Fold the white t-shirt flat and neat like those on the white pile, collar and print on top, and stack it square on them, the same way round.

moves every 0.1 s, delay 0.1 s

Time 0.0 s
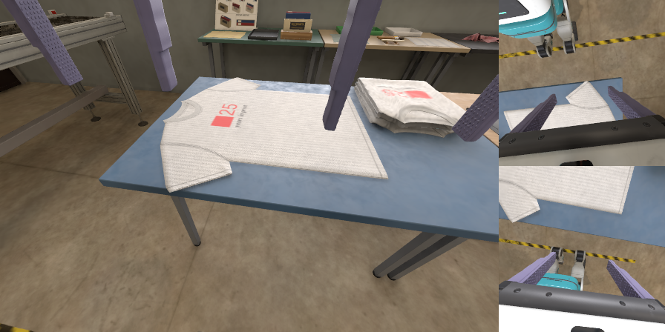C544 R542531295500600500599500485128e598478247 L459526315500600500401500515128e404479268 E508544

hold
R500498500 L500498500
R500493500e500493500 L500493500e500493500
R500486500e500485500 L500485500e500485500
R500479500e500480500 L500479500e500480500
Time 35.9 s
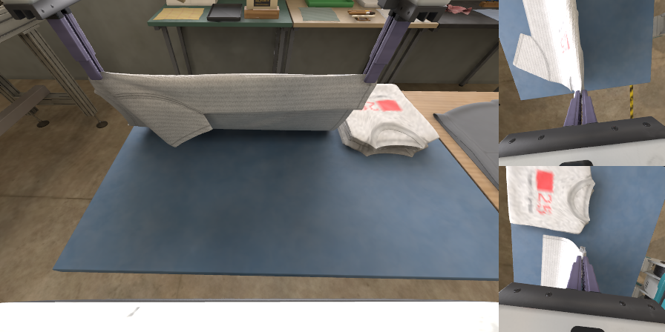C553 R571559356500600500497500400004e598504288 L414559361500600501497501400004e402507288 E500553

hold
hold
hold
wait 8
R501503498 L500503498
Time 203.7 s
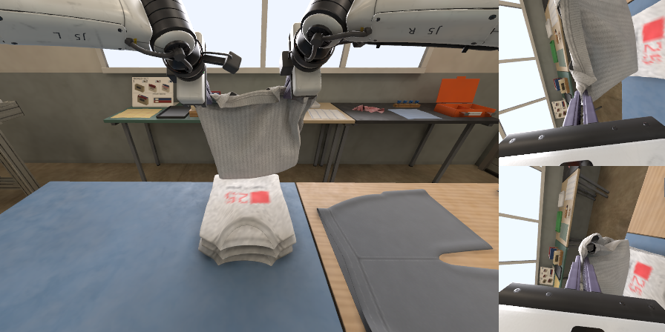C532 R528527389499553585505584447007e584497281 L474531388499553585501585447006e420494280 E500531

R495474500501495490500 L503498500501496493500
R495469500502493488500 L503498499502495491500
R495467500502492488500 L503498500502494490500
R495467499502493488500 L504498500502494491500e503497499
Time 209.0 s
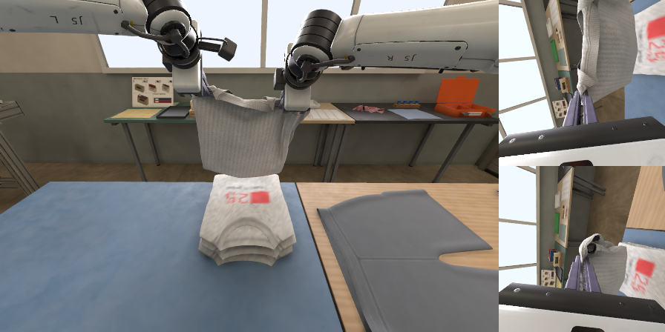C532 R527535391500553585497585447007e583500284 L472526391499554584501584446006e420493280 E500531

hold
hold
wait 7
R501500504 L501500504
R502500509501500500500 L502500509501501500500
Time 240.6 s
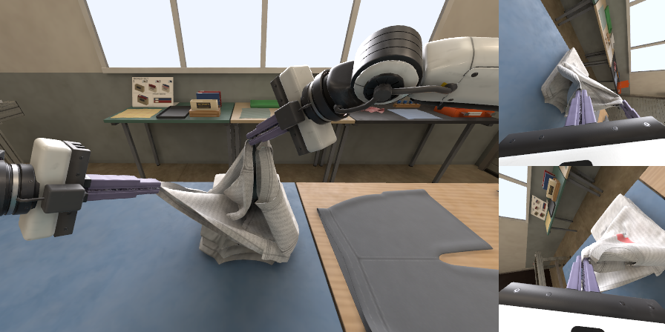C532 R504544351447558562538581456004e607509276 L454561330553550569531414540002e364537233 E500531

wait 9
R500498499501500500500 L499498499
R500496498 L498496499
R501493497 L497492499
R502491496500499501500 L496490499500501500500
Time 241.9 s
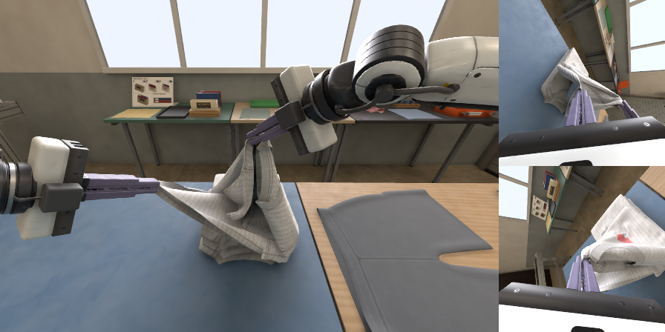C532 R504544351447558562538582456004e607509276 L454561330553550569531414540002e364537233 E500531

R502489496501499501500 L495488498
R502487495 L494486497500501500500
R502485494501499501500e504494493 L493483497500501500500
R504484493 L492481497500502500500
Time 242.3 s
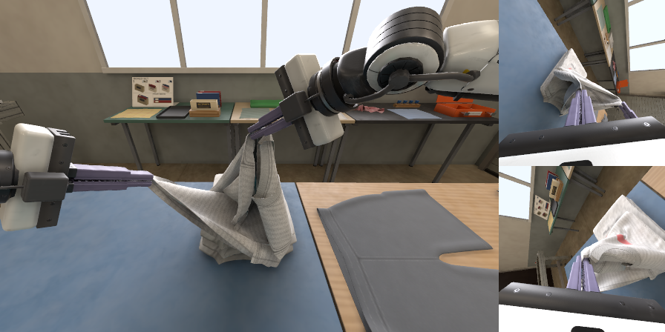C532 R504539349446557562537582457004e608508274 L452555329554550568531414539002e364538231 E500531

R505483493501499501500 L491480497
R505482492501499501500 L490478497501501500500
R506482492501499501500 L490477497501501499500
R508480491502499501500 L489475497501502499500
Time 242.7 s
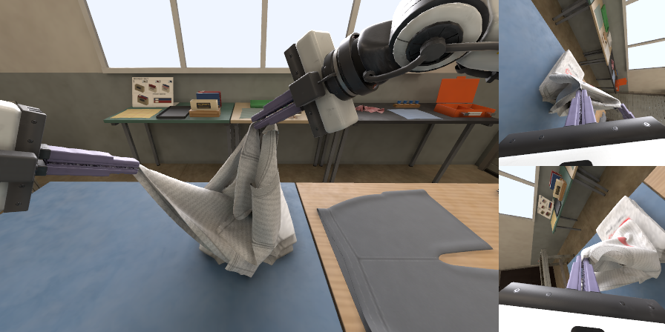C532 R506532346444555562536584459004e611507271 L448547328555550567532413538002e364539230 E500531

R509480491502499501500 L488474496
R509480491501499501500 L487474496500501500500
R510480490501498501500 L487473496501501500500
R511479490502498502500 L487472497501502499500
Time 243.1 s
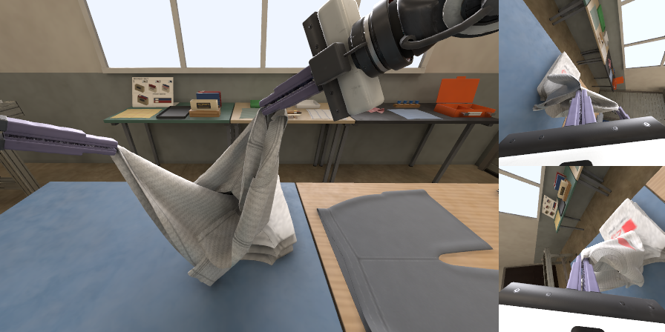C532 R510524342443553563536585461004e614506267 L442536326557549566532413537002e364538229 E500531

R512480490 L486471497
R513480490501499501500 L485470496501501499500
R514481490501499501500e509500487 L484470496502501499500
R516480490502499502500 L484470496
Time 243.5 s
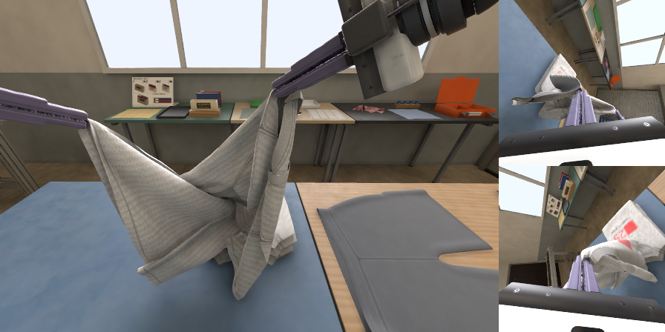C532 R515515337440550563535587464004e618507262 L436523325559547566531412535002e364536230 E500531

R518481490 L484469496501501499500
R520482490501499501500 L484469497502501499500
R521483491501499501500 L483471497502501498500
R522483491502499501500 L483472497
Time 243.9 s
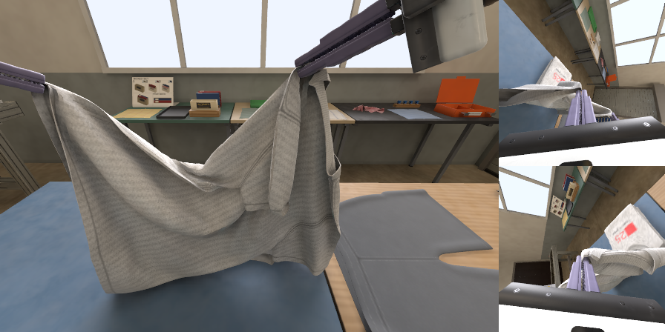C532 R523506333438547563533588466004e622509257 L429509323561545566531411533002e364533231 E500531

R522485491502499501500 L483472497501500499500
R522487491501499501500 L485473497502500499500
R523488492 L485476498502500499500
R523489493501500501500 L485477498501501499500
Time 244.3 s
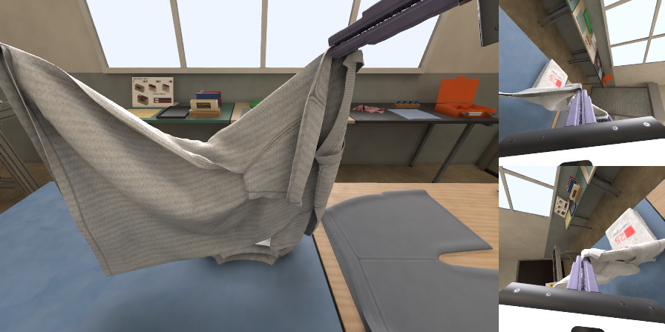C532 R533500329436545563532589469004e627512252 L422497322562542566529409531002e365528233 E500531

R523490493 L486479498501501499500e503487502
R524492493501500501500 L487480499
R523493494 L487481499
R523494495500500501500 L489483499501500499500
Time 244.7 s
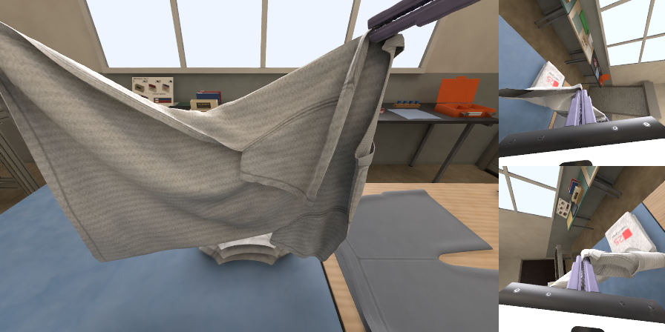C532 R543496325436543563531590470004e630516247 L416488321564540566528409529002e367523235 E500531

R522495496 L490485499
R521495495501500500500e505505489 L490486499501500499500
R519496496 L491487499
R518496496 L492490499
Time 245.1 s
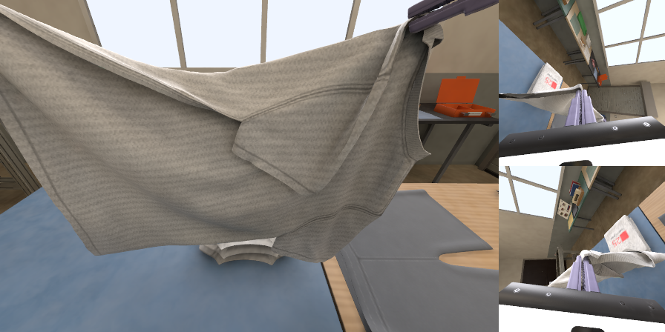C532 R552493323435542563530591471004e633519243 L411481321565539566527408528002e368519237 E500531

R515497497500500501500 L493492500501500500500
R513498498 L494493500
R509499499 L496494500
R506499499 L497496500
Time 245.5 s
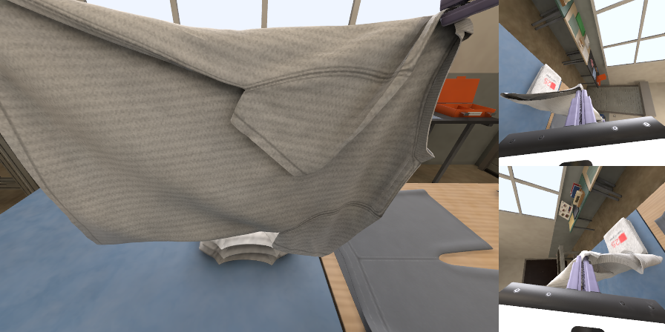C532 R559492322435541564529591471004e634521241 L408477320565538566527408527002e369516238 E500531

R504499499
hold
hold
R500500500
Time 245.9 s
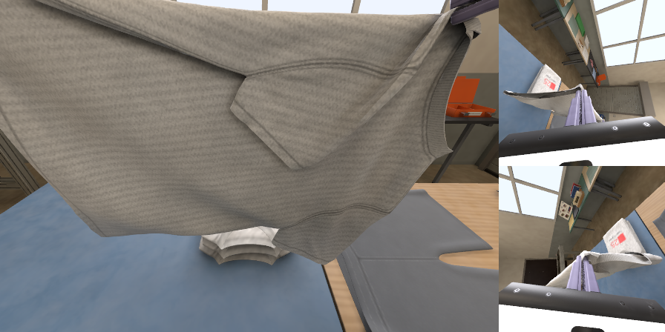C532 R561492321435541564529591471004e634522240 L407476320565538566527408527002e370515239 E500531

hold
hold
hold
hold
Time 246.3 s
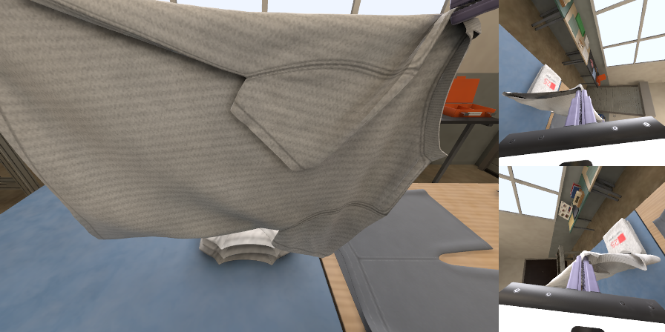C532 R561492321435541564529591471004e634522240 L407476320565538566527408527002e370515238 E500531

hold
hold
hold
hold
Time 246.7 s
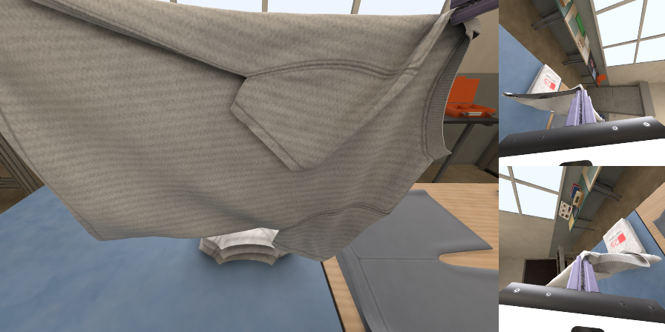C532 R561492321435541564529591471004e634522240 L407476320565538566527408527002e370515238 E500531

hold
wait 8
L501499500
L503499500
L505500500
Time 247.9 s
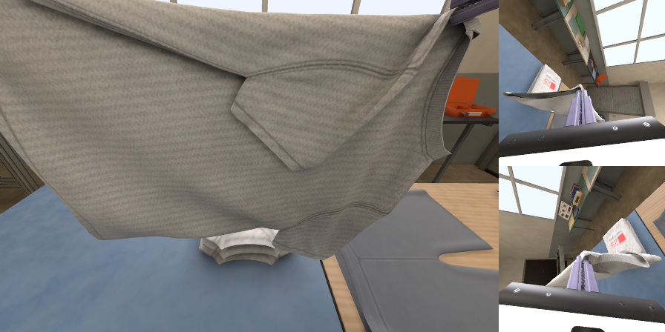C532 R561492321435541564529591471004e634522240 L407476320565538566527408527002e370515239 E500531

L505500500
hold
hold
hold
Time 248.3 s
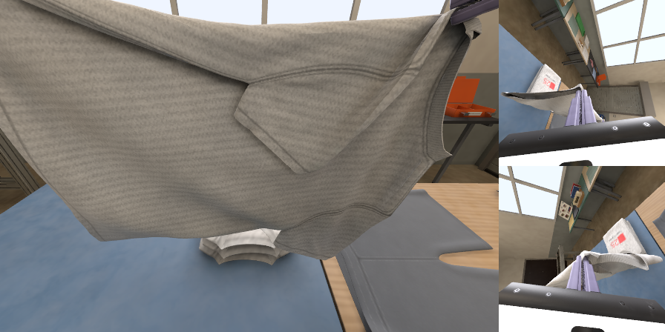C532 R561492321435541564529591471004e634522240 L409476320565538566527408527002e370516239 E500531

hold
hold
B498500503
B492500513
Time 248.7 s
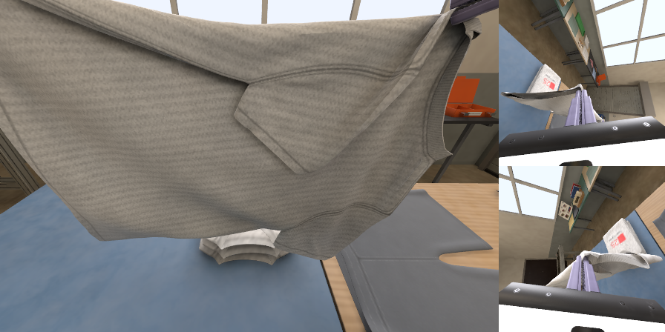C532 R561492321435541564529591471004e634522240 L409476320565538566527408527002e370516239 E500531

B484500528
R499499498 L498499497 B476499542
B469498553
R499499499 L499499497 B463498562
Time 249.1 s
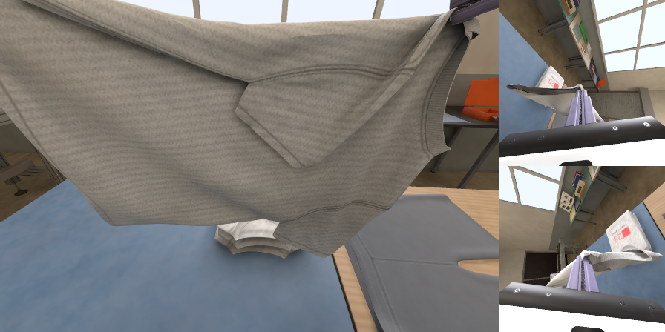C532 R561492322435541563529591471004e635522239 L409476320565538566527408527002e371515243 E500531

B459498569
R499499499 L499499498 B458497572
B458497572
B460497570
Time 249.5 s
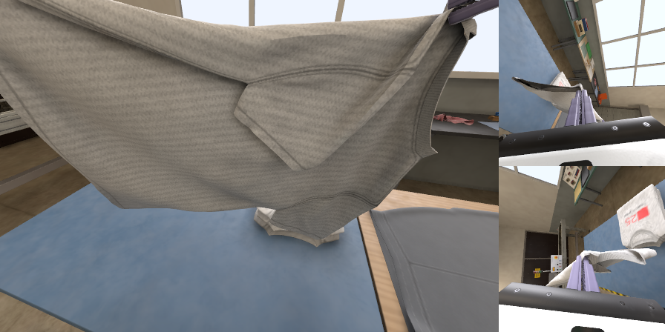C532 R560492322435541564530591471004e635522239 L409476320565538566527407527002e371516244 E500531

B463498564
B469498555
B475499544
R502501501 B482499531
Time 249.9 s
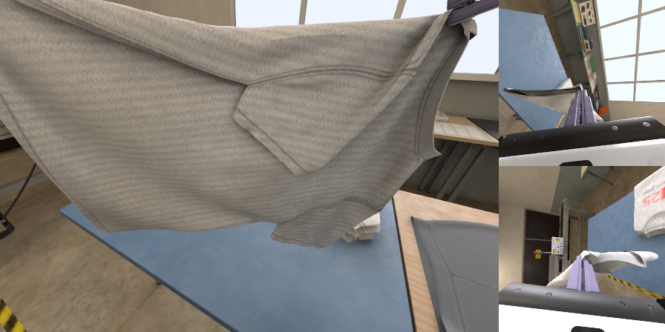C532 R560491322435541564530591471004e635522240 L409476320565538566527407527002e370516242 E500531

R502500501 L501501502 B491500516
R502500500 L502501503 B498500506
L502501504 B502500508
B503500517
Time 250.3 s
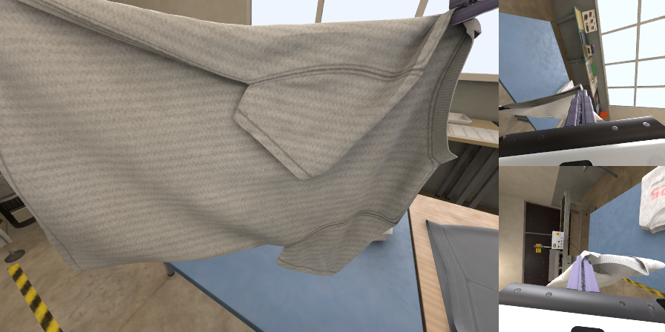C532 R561492321435541564529591471004e634522240 L409476320565538566527408527002e370516239 E500531

L498499498 B503500528
R499499500 B504500538
R499500501 B505501546
B506501553
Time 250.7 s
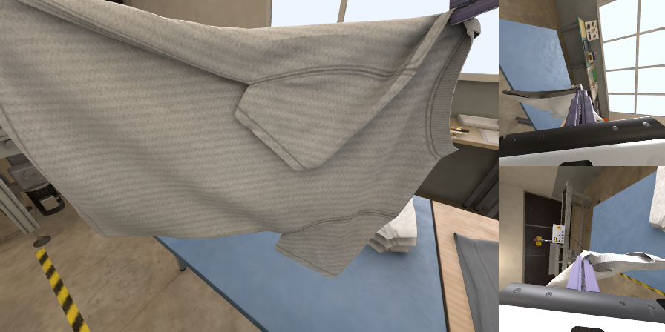C532 R561491322435541564529591471004e635522238 L409476320565538566527408527002e370516241 E500531

L499500500 B507500560
L499500499 B508500566
B509501571
B510501575
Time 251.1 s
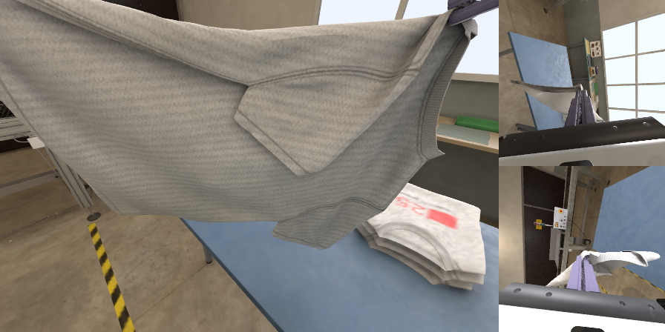C532 R561492322435541564529591471004e635522237 L409476320565538566527408527002e370516242 E500531

R499499500 B510501578
B509500580
L500499499 B509500581
B510501580
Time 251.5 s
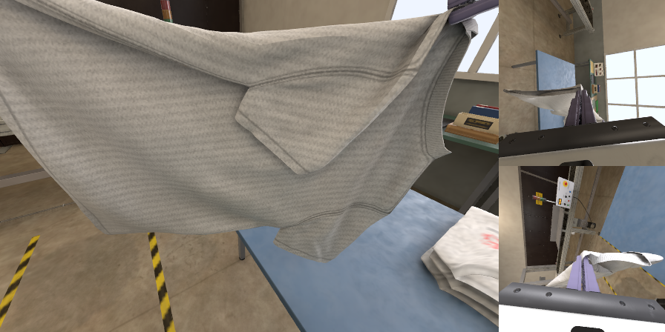C532 R561492322435541563529591471004e635521236 L409476320565538566527408527002e371516242 E500531

R500500500 B510501578
B509501575
B509501571
B508500566
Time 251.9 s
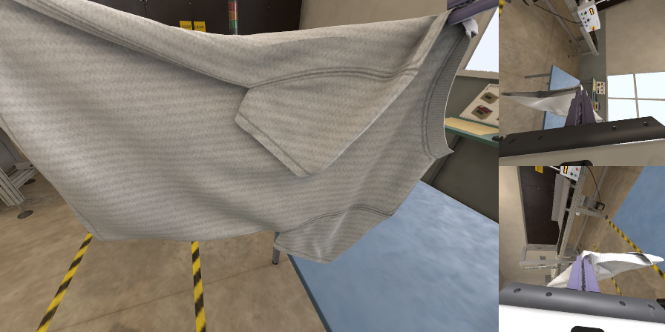C532 R561492322435541563529591471004e635521237 L409476320565538566527408527002e371516241 E500531

B507500560
B506500553
B506500545
B505500537
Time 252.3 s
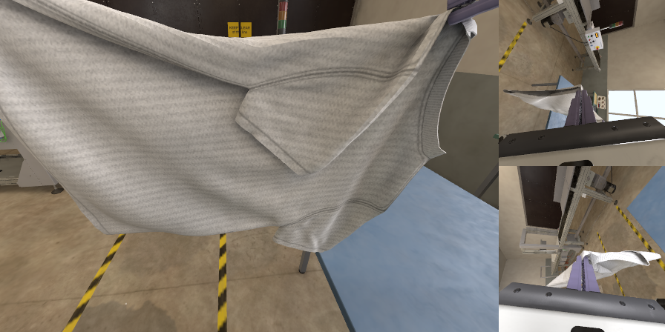C532 R561492322435541564529591471004e635521238 L409476320565538566527408527002e370516240 E500531

R502500500 L501500501 B504500528
B502500518
L501500500 B501500508
R501500499 B503500502
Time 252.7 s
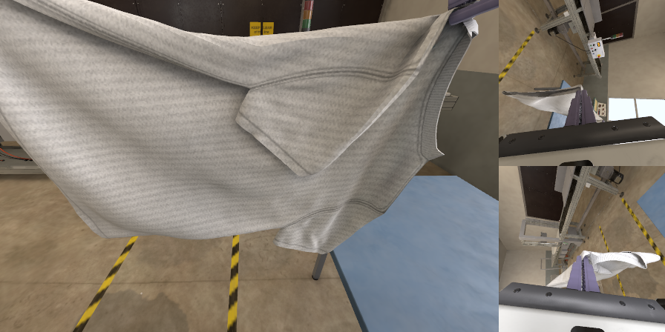C532 R561492322435541564530591471004e634522240 L409476320565538566527408527002e370516239 E500531

R501500499 B510500500
L500500502 B520500499
B530500499
B539500500
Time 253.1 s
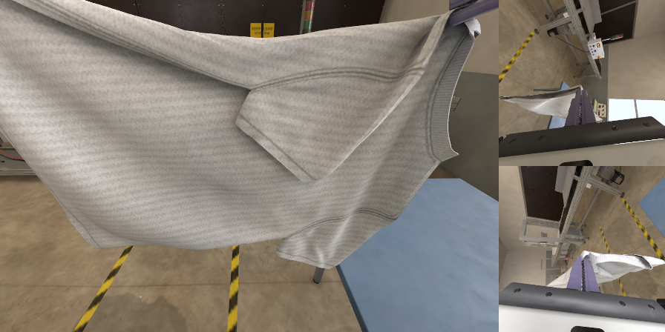C532 R561492321435541564529591471004e634522239 L409476320565538566527408527002e370516237 E500531

B546500500
B553500499
B559500499
B563500499
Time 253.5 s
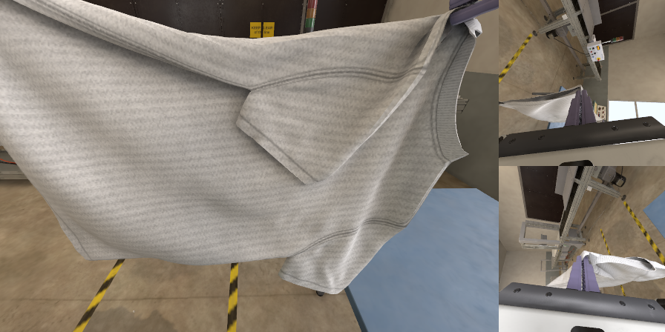C532 R561492321435541564529591471004e634522238 L409476320565538566527408527002e370516236 E500531

B566500499
B568500499
B569500499
L500500500 B568500499
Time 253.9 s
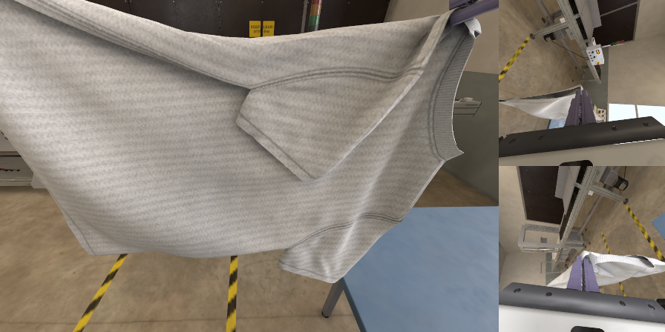C532 R561492321435541564529591471004e634522237 L409476320565538566527408527002e370516235 E500531

B565500499
B562500499
B557500499
B552500499
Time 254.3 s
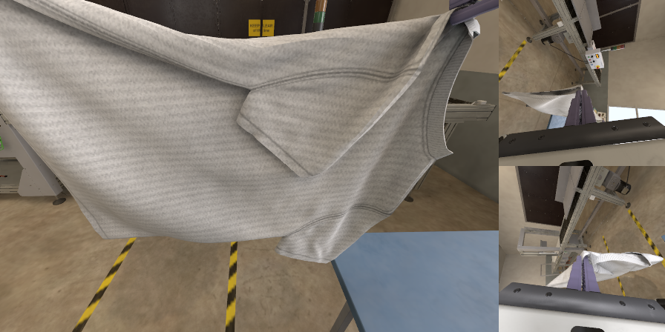C532 R561492322435541564529591471004e634522237 L409476320565538566527408527002e370516235 E500531

B545500499
B537500499
B528500499
B519500500
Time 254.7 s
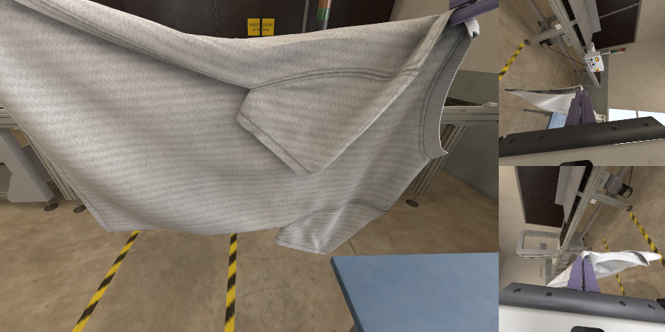C532 R561492322435541563529591471004e634522239 L409476320565538566527408527002e370516237 E500531

B509500500
B502500498
R500499498501501500500 B500500493
B502500486
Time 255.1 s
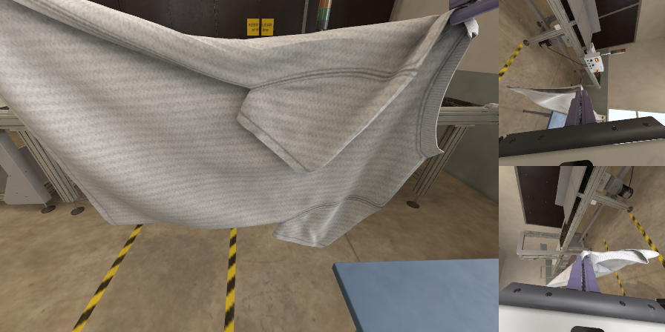C532 R561492322435541564529591471004e634522241 L409476320565538566527408527002e370516238 E500531

R501500501 B503500479
R502500501 L501500502 B504500472
B505500466
B506500459
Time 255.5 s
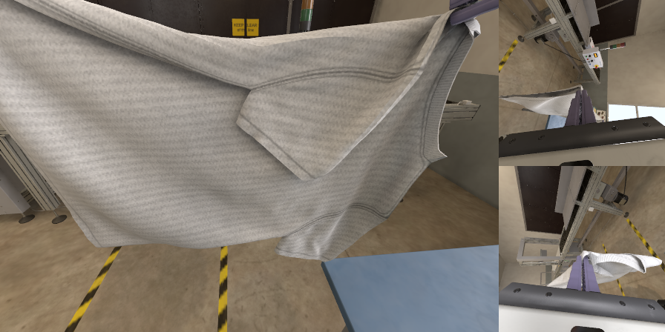C532 R561492322435541564529591471004e634522242 L409476320565538566527408527002e370516237 E500531

B507500453
B507499447
R501500499 L501500500 B508499442
B508500437
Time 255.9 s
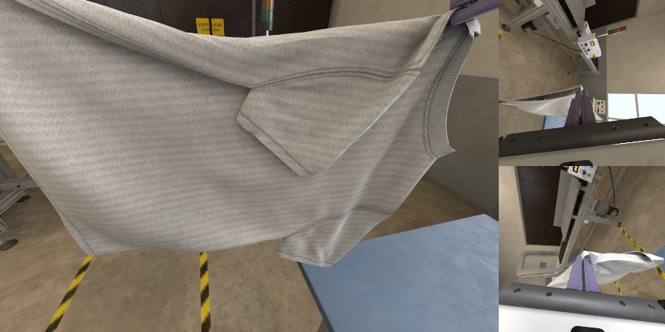C532 R561492321435541564529591471004e634522243 L409476320565538566527408527002e369515235 E500531

B509500433
B509499429
B510499426
B510499422
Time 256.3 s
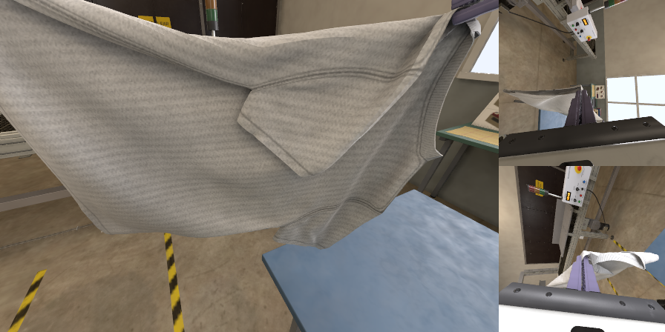C532 R561492321435541564529591471004e634522243 L409476321565538566527408527002e369515234 E500531

L500500500 B511499420
B511499418
B511500417
B511499416
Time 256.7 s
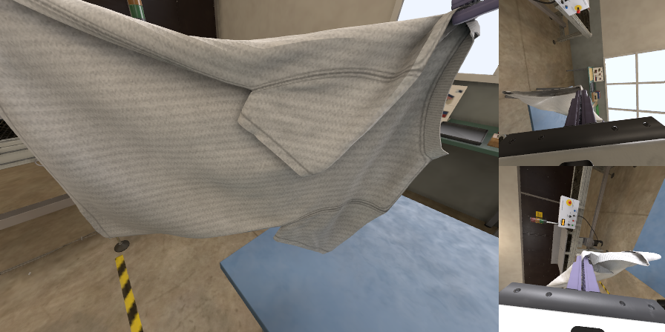C532 R561492321435541564529591471004e633522244 L410476321565538566527408527002e369516234 E500531

L500499500 B511499416
B511499417
B510499418
B510499420
